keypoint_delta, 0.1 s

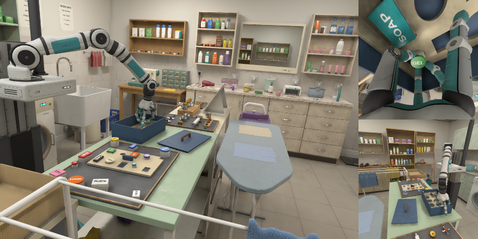R -204 469 1567, -13 99 5, -95 -14 28, 31, tips 0 -23 146, 98 -32 141, 14 19 145, -14 19 146, -89 -29 145. Base. Camera 519, 2 27 96, 100 -7 0

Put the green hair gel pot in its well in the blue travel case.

R499505500487499504515503495t500509496i501500499m496494497r505492496l500500500 B500500500
